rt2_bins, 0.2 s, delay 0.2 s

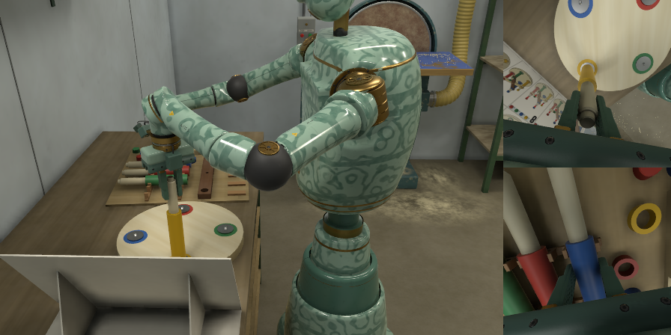R 583 -313 38, 0 0 -100, -4 -100 0, 35. L 491 251 232, 0 0 -100, -88 -47 0, 23. Base. Camera 360 1213 769, -5 -89 -45, -100 7 -2

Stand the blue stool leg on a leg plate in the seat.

0 128 128 128 128 128 128 254 128 128 128 128 128 45 255 128 128 128
